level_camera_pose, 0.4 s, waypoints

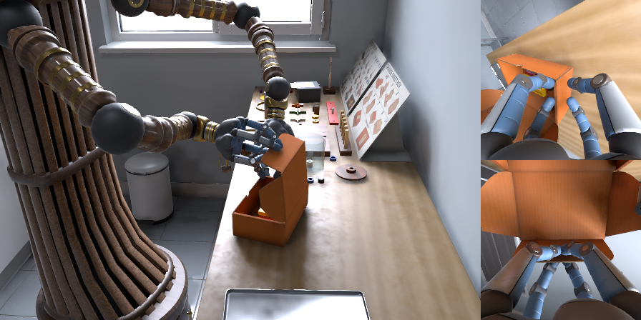R 83 559 1155, 92 12 -38, 35 -71 61, 2, tips 0 -10 177, 11 -1 177, -1 11 178, -12 1 177. L 81 720 1303, -10 84 -54, -43 45 78, 44, tips 0 32 179, 32 0 179, 0 -32 179, -31 0 179. Base. Camera 799, -1 45 89, 100 3 0
R521640539592512462535429561002t500500500i500500500m500500500r500500500 L520680576490584446457545578044t500500500i500500500m500500500r500500500 B500500500

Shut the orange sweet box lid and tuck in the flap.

R521642539592497461525429566000t500519487i473506480m505469478r527494480 L520681576490584447457545579044i499507499
